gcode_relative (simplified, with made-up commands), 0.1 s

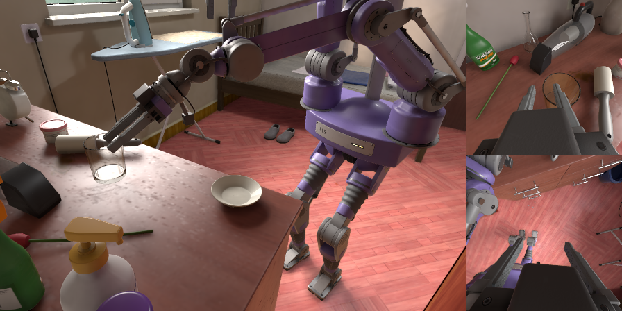R 418 -218 325, 0 0 -100, 0 -100 0, 80. L 779 -118 106, 80 -17 -58, -16 -98 6, 34. Camera 937 445 399, -57 -64 -51, -76 64 4

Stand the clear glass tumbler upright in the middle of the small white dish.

T2 G91 G1 X5.6 Y-0.9 Z-6.0
